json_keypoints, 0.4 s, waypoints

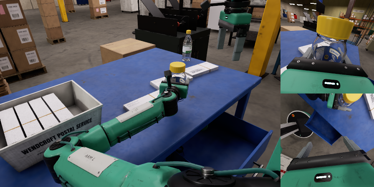R 591 83 1184, -1 0 -100, 99 11 -1, 110. L 726 226 1009, 97 -26 -1, -26 -97 0, 77. Camera -37 312 1392, 85 10 -51, 9 -99 -5
{"right": {"points": [592.1, 82.8, 1303.6, 526.6, 75.7, 1184.1, 655.8, 90.6, 1183.2]}, "left": {"points": [610.5, 257.8, 1010.2, 713.6, 179.3, 1009.5, 739.1, 273.4, 1009.5]}}

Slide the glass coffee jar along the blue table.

{"right": {"points": [624.5, 130.0, 1277.1, 559.7, 123.1, 1157.2, 688.8, 138.1, 1157.1]}, "left": {"points": [582.4, 219.2, 1011.0, 659.0, 117.1, 1010.5, 706.7, 190.2, 1010.0]}}
